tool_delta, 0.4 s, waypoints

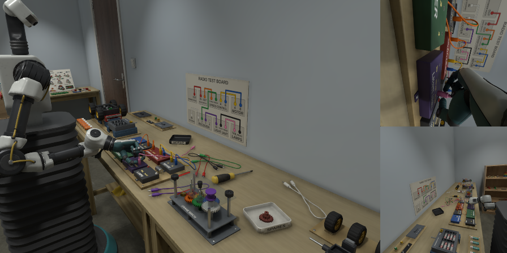R -230 486 1011, 67 56 -48, 62 -7 79, 8, tips 16 31 106, 18 63 108, 6 45 63, -10 43 57, -22 42 51. Base. Camera 533, -1 31 95, 100 3 0

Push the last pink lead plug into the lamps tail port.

R493504476500500500501t501499500i499501500m500499510r500499507l501498507 B500500500
